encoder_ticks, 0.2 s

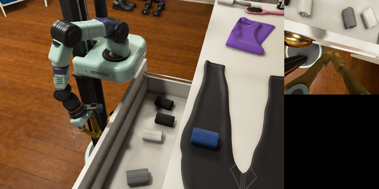R joints 109 60 108 51 32 22, 67 -261 150, 44 0 -90, 0 -100 0, 0. Torso joints 714. Camera 427 -748 932, -23 67 -70, 95 32 -1
3291,2733,3272,2632,2413,2300,0,714

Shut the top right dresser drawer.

3271,2730,3282,2657,2404,2293,0,714
